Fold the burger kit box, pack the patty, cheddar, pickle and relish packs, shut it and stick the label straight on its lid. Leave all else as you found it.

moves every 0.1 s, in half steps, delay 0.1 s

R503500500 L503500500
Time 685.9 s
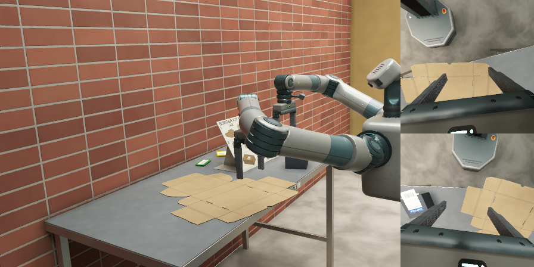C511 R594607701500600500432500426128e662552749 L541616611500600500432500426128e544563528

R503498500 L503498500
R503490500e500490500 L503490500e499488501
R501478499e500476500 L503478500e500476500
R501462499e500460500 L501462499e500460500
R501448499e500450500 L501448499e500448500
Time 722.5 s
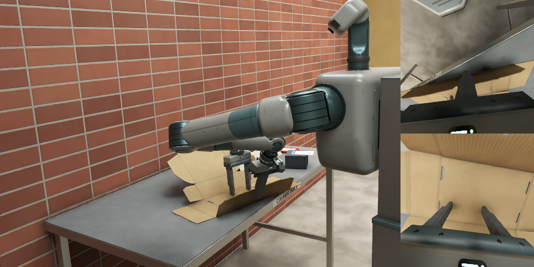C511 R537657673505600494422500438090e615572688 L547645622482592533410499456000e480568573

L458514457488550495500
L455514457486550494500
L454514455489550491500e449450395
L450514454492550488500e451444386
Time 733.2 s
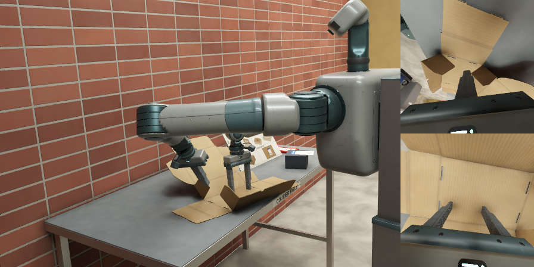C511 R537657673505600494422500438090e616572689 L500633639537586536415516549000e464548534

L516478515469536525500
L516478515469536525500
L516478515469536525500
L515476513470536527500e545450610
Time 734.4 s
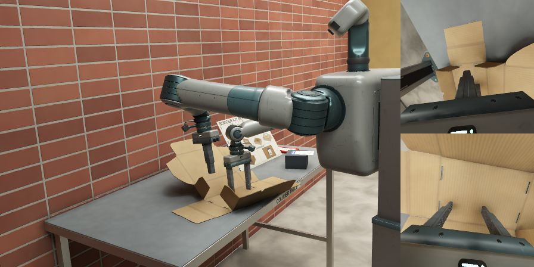C511 R537657673505600494422500438090e616572689 L505623644511598486440518578000e480531575

hold
L500502500500500500540
L500502500500500500540
L500502500500500500540
L501502499500500500540
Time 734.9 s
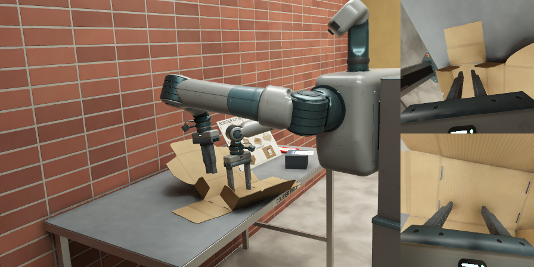C511 R537657673505600494422500438090e616572689 L505623644511598486440518578039e480530575

L501502499500500500540
L501502499500500500540
L500502500500500500539
hold
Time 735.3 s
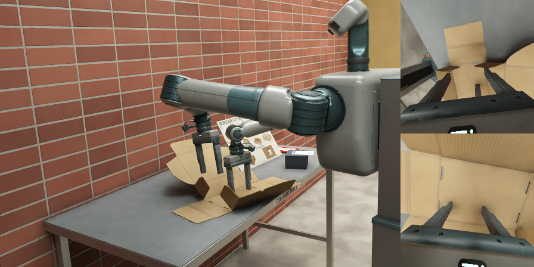C511 R537657673505600494422500438090e616572689 L505624644511598486440518578118e480531575

hold
hold
L494500508499500499500
L480500523494500497500
L468502537490498492500
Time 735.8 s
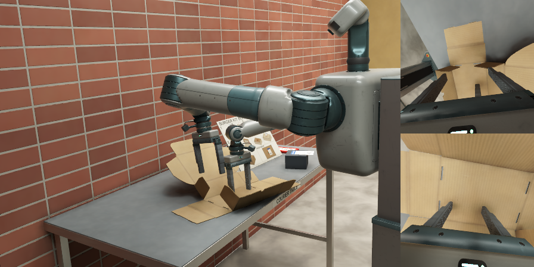C511 R537657673505600494422500438090e616572689 L505624644511598486440518578128e480531575

L462508542488498492500
L469522534489498494500
L484544518
L502550496e505530512
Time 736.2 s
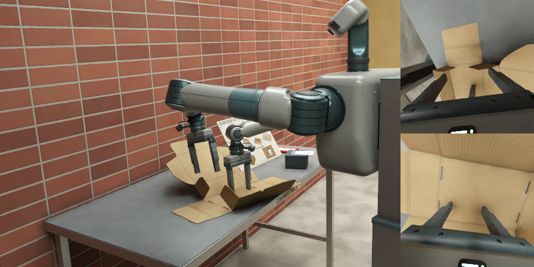C511 R537657673505600494422500438090e616572689 L500624650515597480440525576128e484536582

L518542475e492512491
L532526461e483494475
L538514450e478486466
L544514444e479488468
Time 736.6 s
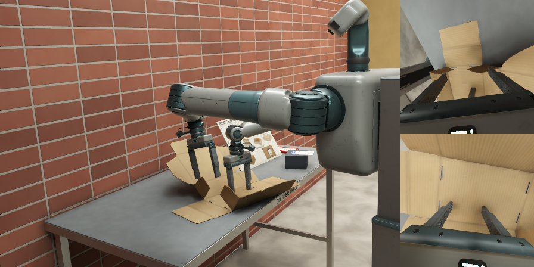C511 R537657673505600494422500438090e616572689 L501630648515597480440525576128e484538582

L544514441
L543516443497500497500
L541518447501500499500
L532522458508500506500
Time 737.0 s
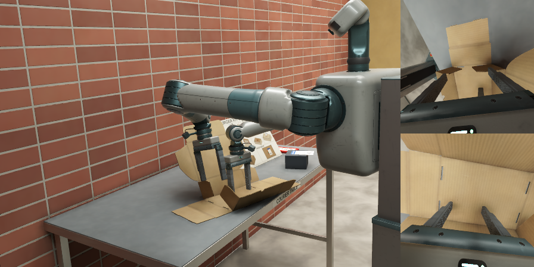C511 R537657673505600494422500438090e616572689 L507631640514597481440524576127e480535576

L521524473519500515500
L505522493527500521500e487474471
L489518515530500521500
L482512525526500517500
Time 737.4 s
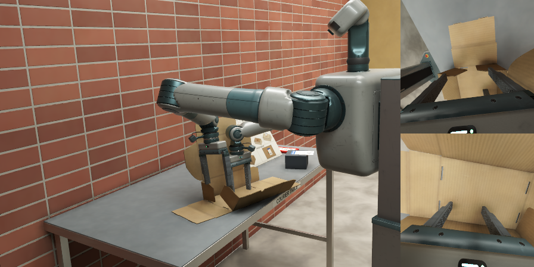C511 R537657673505600494422500438090e616572689 L511634636508599489438514578128e477533571

hold
L492514510
hold
hold
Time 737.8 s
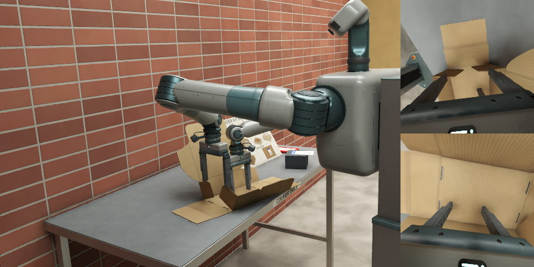C511 R537657673505600494422500438090e616572689 L509634639501600499438502578127e477531569

hold
R507472496497496500460 L500524500501500501461
R509428495497492503460 L500532500
R516386491498482513460e541438533 L500530500
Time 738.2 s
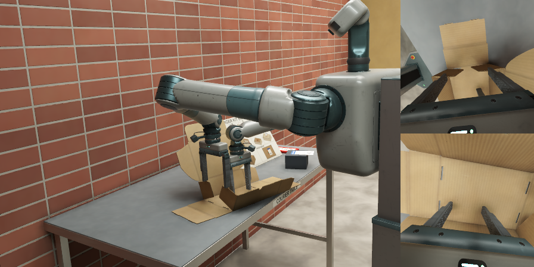C511 R537657673505600494422500438083e616572689 L508634639501600499438501578113e477531569

R525364486499470520460e562428541 L501520499
R536370481499462525460e584432545
R546384480499456525487
R563408481499454525500 L502520496499502501500
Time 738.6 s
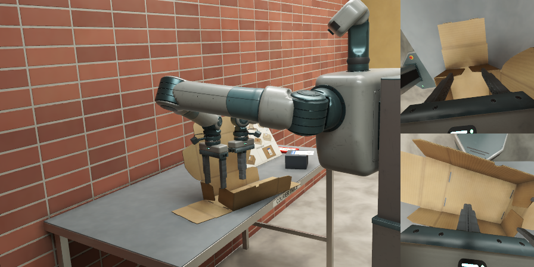C511 R541636671496600493433492426000e628561696 L508636639501600500438500578087e477532569

R580436481499450523500
R596464484499450523500
R607480484499448520500
R613492484500450518500
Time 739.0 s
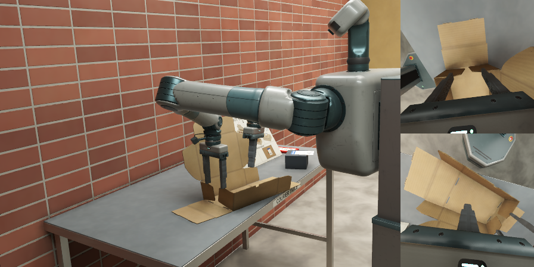C511 R550626669486599491452485413000e641558700 L508636640500600500438500579087e477532570

R615494485500448518500 L503518494500500500500
R615494485500448518500
R615498485500448518500
R619508479499450517500
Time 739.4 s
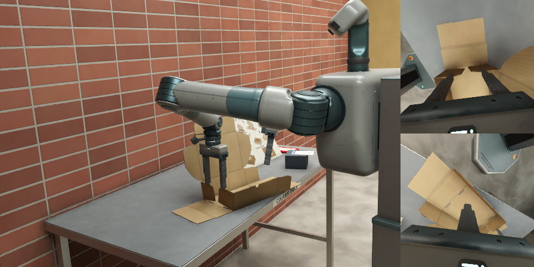C511 R568625667478597487479482404000e663559702 L508636640500600500438500579087e477532570

R622522474499454517500e644506478
R615550463501464513500e630514474
R603578456500474508500
R590604448
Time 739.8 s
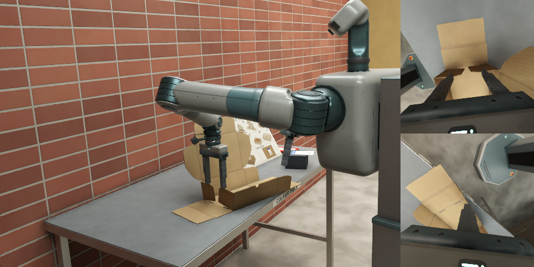C511 R586627664473595481505482402000e685560700 L508636640500600500438500579087e477532570

R576610447
R554586459
R532550473
hold
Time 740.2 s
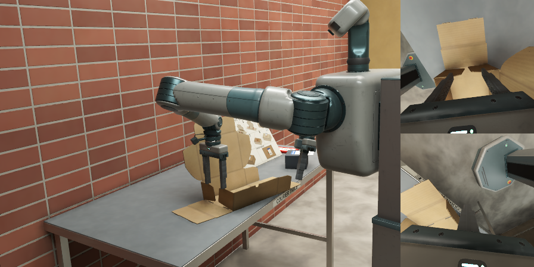C511 R599643656473594479512482402000e697568695 L508636640500600500438500579087e477532570

hold
hold
hold
hold
hold
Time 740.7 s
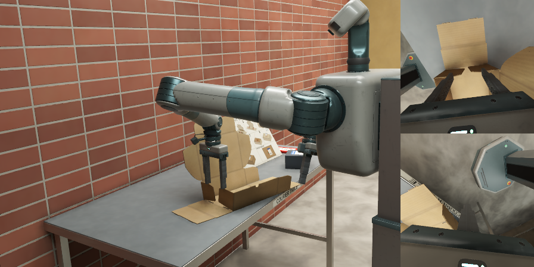C511 R600645655473594479512482402000e698568695 L508636640500600500438500579087e477532570

R499502499
R496502498
hold
hold
R499502499
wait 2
L502528493500500500464
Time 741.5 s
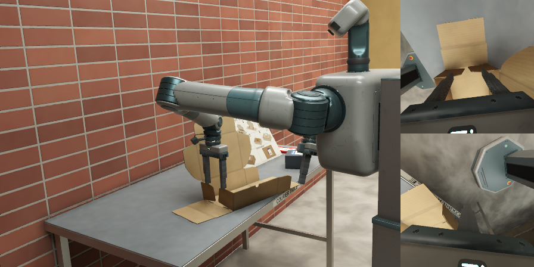C511 R600645655473594479512482402000e697568695 L508636640500600500438500579087e477532570

L503538494500502500500
L503542497
L503538500
L503540497
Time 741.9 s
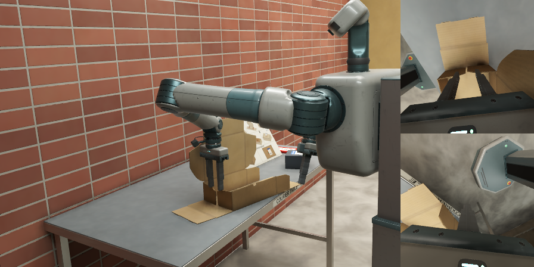C511 R600645655473594479512482402000e697568695 L508639639500600500438500579049e477534570

hold
L503538497
hold
hold
R476520530
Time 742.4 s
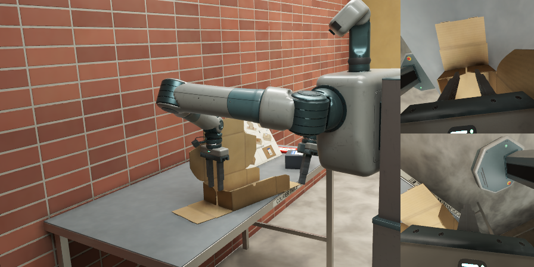C511 R600645654473594479512482402000e697568695 L508639639499600501438499579048e477534570

R453536559
R434546582
R425544590e440514514
R418532585e431508516
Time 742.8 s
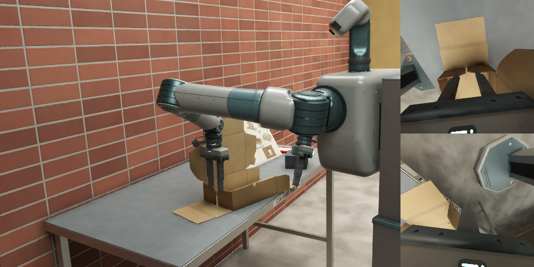C511 R593649662473594479512481402000e693570696 L508639639499600501438499579048e477534570

R412520579
R404510560
R396504540
R392502512
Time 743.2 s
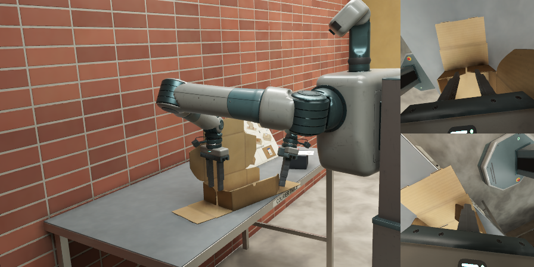C511 R580653674474594478512481403000e682571698 L508639639499600501438499579048e477534570

R393502483
R407502454
R421502434501500501500e418512499
R441506426
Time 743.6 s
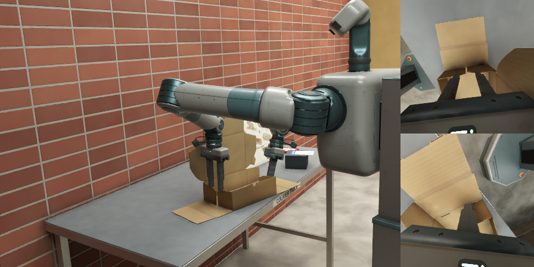C511 R565652671474594479512482402000e667574699 L508639639499600501438499579049e477534570

R464504430
R485502438
R496502445
R501502459
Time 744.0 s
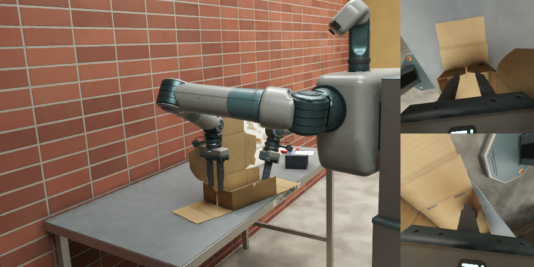C511 R560652661473594480512482402000e658576699 L508639639499600501438499579049e477534570

hold
R501504486
hold
hold
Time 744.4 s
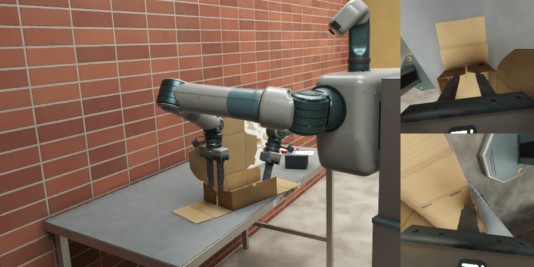C511 R560652657473594479512482402000e657576698 L508639640499600501439499579049e477534570

hold
hold
R500504503
R505504536500502500500
R515504570500504500500
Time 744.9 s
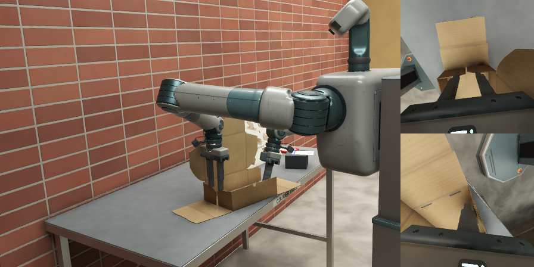C511 R560652658473594479512482402000e657576698 L508639640499600501439499579049e477534570

R538502595
R557502602500504500500
R564500598493512501500
R557498596486520502500e584482500
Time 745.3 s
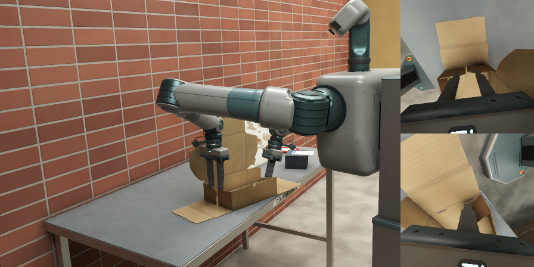C511 R567652672472594479510481402000e667574699 L508639640499600501439499579049e477534570

R540494598479530503500
R523492600473538503500
R513492601470542506500
R509492602469544504500
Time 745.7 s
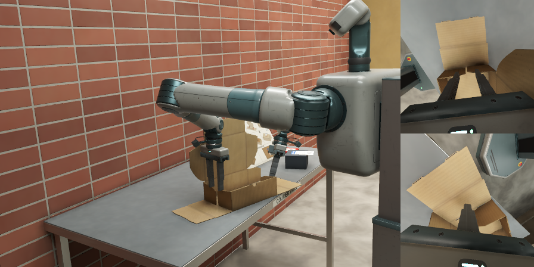C511 R572651685468591474496471404000e675573699 L508639640499600501439499579049e477534570

R506492608469544504500
R497494613470542506500
R481504622474536504500
R460512620481528503500e439518501
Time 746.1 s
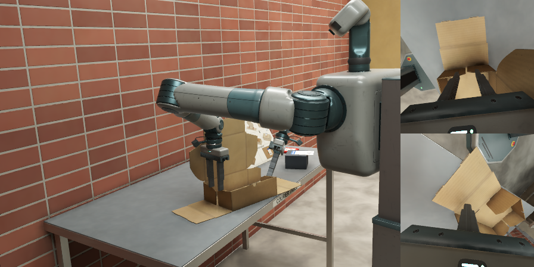C511 R572650702459585467476455414000e679574698 L508639640499600501439499579049e477534570

R430518577489518502500e413516503
R411518521496512501500e416512503
R431514463498514504500
R468514423500522506500
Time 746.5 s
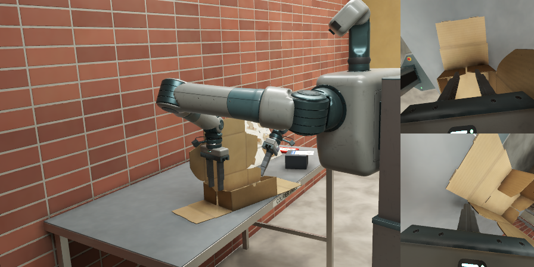C511 R563651713454582467467449421000e667577698 L508639640499600501439499579049e477534570

R493512388499534511500
R505510383498542513500
R495502384495546515500
R473500387491546517500
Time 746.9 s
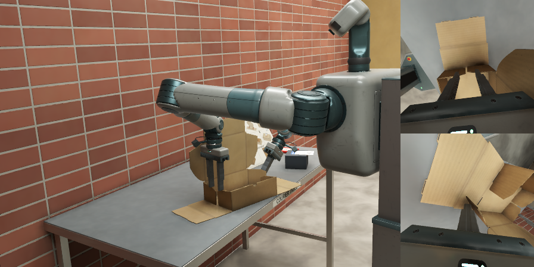C511 R561653696444579477455447428000e679578697 L508639640499600501439499579049e477534570

R441500399489538515500
R418498418492526512500e460524498
R408498446494514508500
R408502467
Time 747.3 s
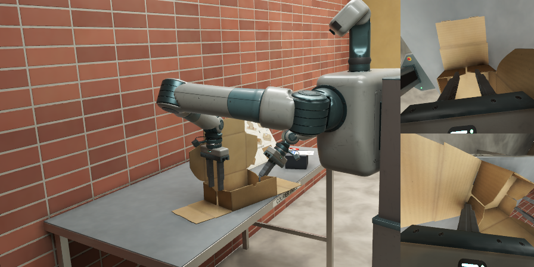C511 R554652684436575484447441438000e680580696 L508639640499600501439499579049e477534570

R420502495499504501500
R433502509
R453502510
hold
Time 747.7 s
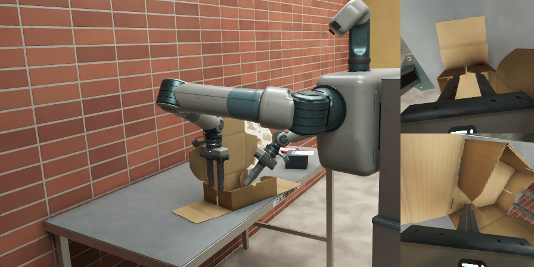C511 R542652682435574484447440440000e669583696 L508639640499600501439499579049e477534570

R488504505
hold
hold
hold
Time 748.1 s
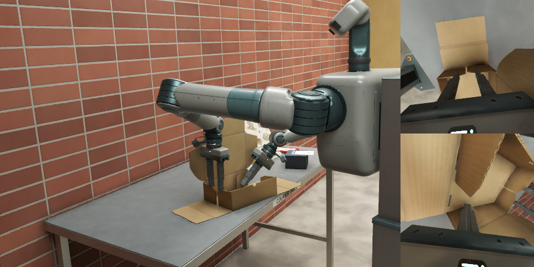C511 R539652683434574484447440440000e666583696 L509639640499600501439499579049e477534570

hold
hold
R499504501
R498506504
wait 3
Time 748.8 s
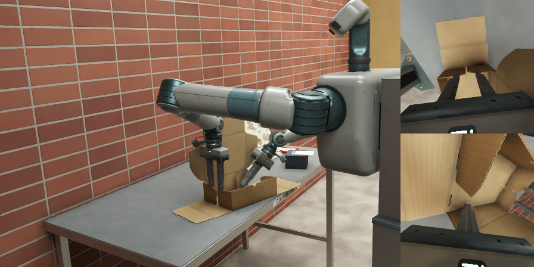C511 R539653683434574485447440440000e666583696 L509639640499600501439499579049e477534570

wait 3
R504504499
R533504492
R569504489
R595504501
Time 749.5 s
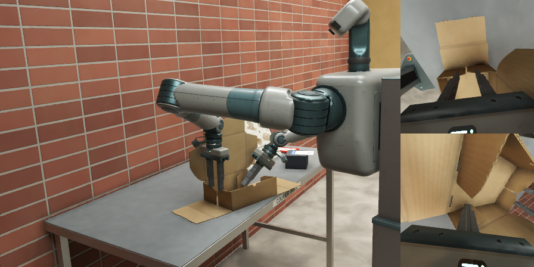C511 R542653683435574485446440440000e667583696 L509639640500600501439499579049e477534570

R605502518e599472497
R604498541499502493500
R601494555498506486500
R598488554498512474500
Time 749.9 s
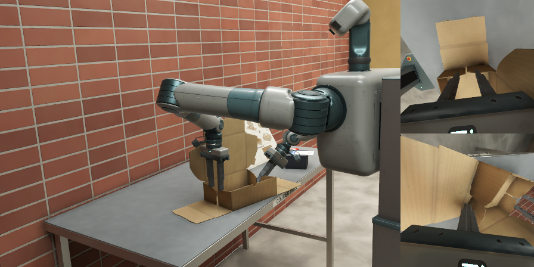C511 R557652686435575485445441441000e681580696 L509639640499600501439499579049e477534570

R598484552499514466500
R600488548502514458500
R598492549505510455500
R595502546507504454500e504454510
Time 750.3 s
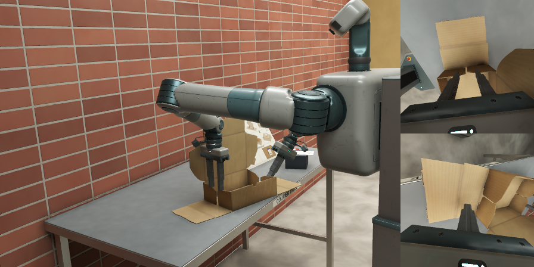C511 R575650695451586490431454445000e690571696 L509639640499600501439499579049e477534570

R592508549508500455500
R590512548509498457500
R590512548509496457500
R590512548509496457500
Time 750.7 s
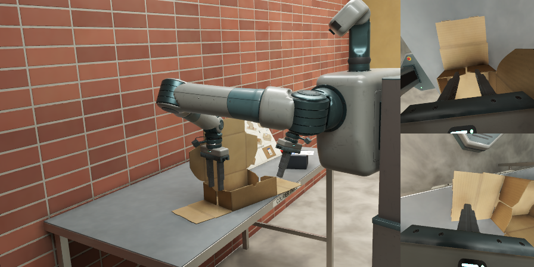C511 R589651702471596494422473443000e690566698 L509639640499600501439499579049e477534570

R590512548508496458500
R590512548509496459500
R584510545509496459500e487482506
R562508536e487482506
